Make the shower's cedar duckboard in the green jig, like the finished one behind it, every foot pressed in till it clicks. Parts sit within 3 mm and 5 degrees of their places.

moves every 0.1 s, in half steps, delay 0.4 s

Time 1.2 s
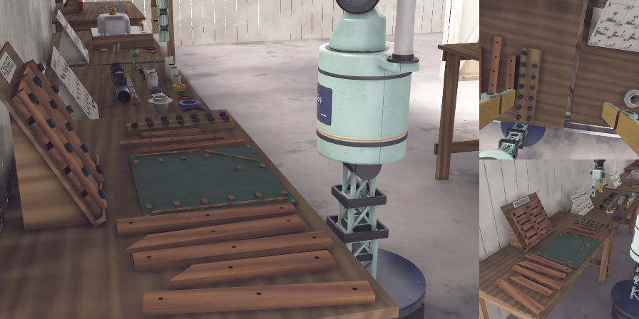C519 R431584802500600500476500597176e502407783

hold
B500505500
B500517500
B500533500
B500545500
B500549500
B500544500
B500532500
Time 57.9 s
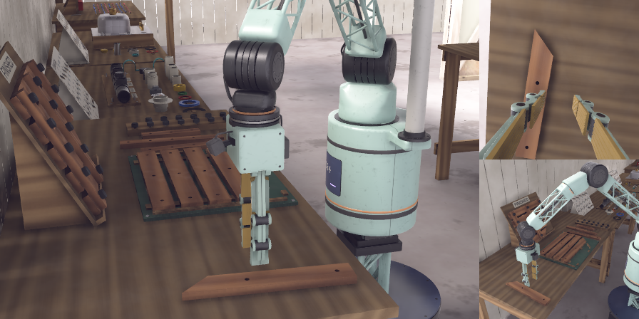C519 R505639528500600500479500598062e544491619

R531502457500504500500
R520504469
R513506480498502500500
R507502491
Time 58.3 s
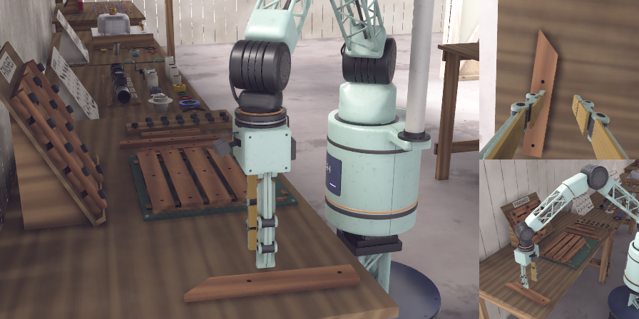C519 R510638521500600500481500598062e547494615

R502502498
hold
hold
hold
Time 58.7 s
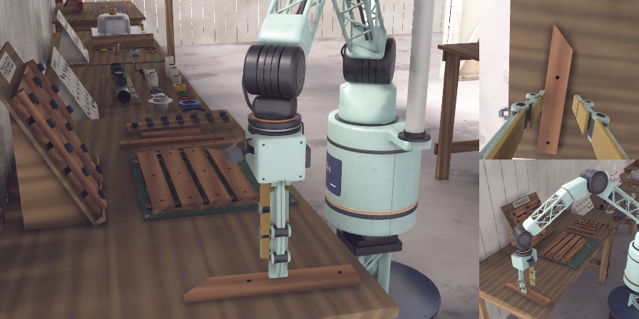C519 R513639515500600500483500599062e549497612

R505504493
R509510489
R507516491
R501518496
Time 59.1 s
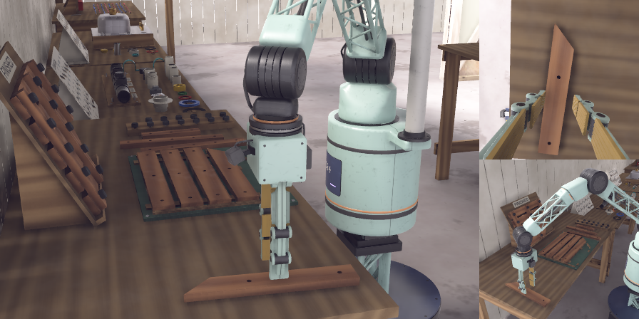C519 R514639515500600500483500599062e549497612

R500518498
R502518500
R500512500
R500508500
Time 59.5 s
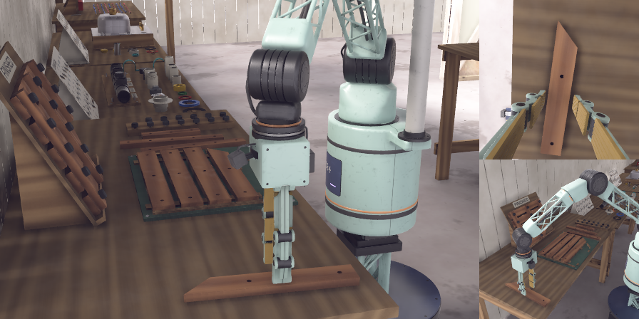C519 R515641513500600500483500599062e549499610

hold
R500502502500500500460
R500500500500500500460
R500500500500500500460
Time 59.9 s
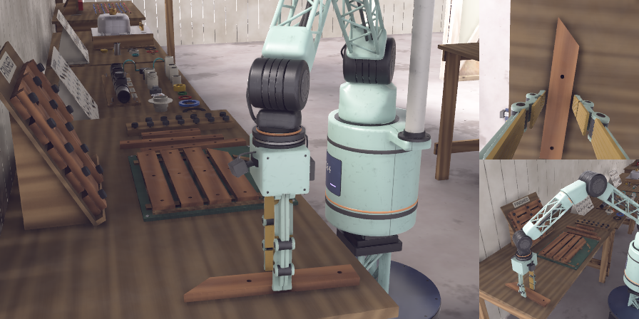C519 R515644513500600500483500599062e549500609

R500500500500500500460
R500500500500500500490
R500500500500500500490
R500500500500500500490
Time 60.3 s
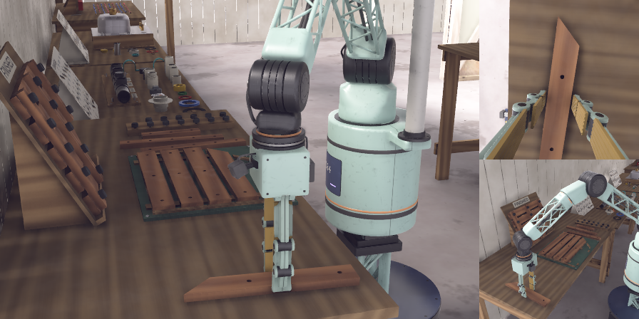C519 R515645513500600500483500599051e549500609

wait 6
R500486500
R500472502
R499452510500504500500
R499446522500508500500
R498450543502514498500
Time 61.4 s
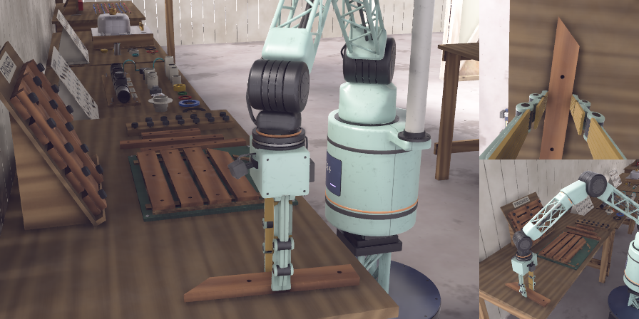C519 R515645513500600500483500599051e549500610

R496462563502520498500
R496482587502528498500
R496490603502534500500
R495498612502536500500
